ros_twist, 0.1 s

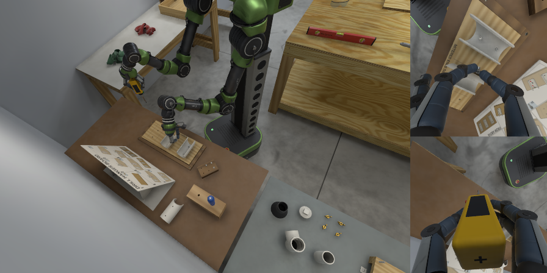R 587 -150 1094, -1 0 -100, -92 39 1, 35, tips 0 -26 144, 12 26 146, -12 27 146. L 534 225 975, 0 0 -100, 58 82 0, 42, tips 0 10 146, 12 -10 147, -12 -89 139. Base. Camera 565 839 1907, -16 -49 -86, -87 49 -11

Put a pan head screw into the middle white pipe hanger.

right_twist: {linear: {x: 0.000, y: -0.004, z: -0.001}, angular: {x: 0.00, y: 0.00, z: 0.00}}
right_gripper: {position: 0.020}
right_thumb: {thumb_x: 0.000, thumb_y: 0.000, thumb_z: 0.000}
right_index: {index_x: 0.000, index_y: 0.000, index_z: 0.000}
right_middle: {middle_x: 0.000, middle_y: 0.000, middle_z: 0.000}
left_twist: {linear: {x: 0.037, y: -0.177, z: -0.085}, angular: {x: 0.03, y: 0.00, z: -0.06}}
left_gripper: {position: 0.040}
left_thumb: {thumb_x: 0.000, thumb_y: 0.000, thumb_z: 0.000}
left_index: {index_x: 0.000, index_y: 0.000, index_z: 0.000}
left_middle: {middle_x: 0.000, middle_y: 0.000, middle_z: 0.000}
cmd_vel: {linear: {x: 0.000, y: 0.000}, angular: {z: 0.00}}
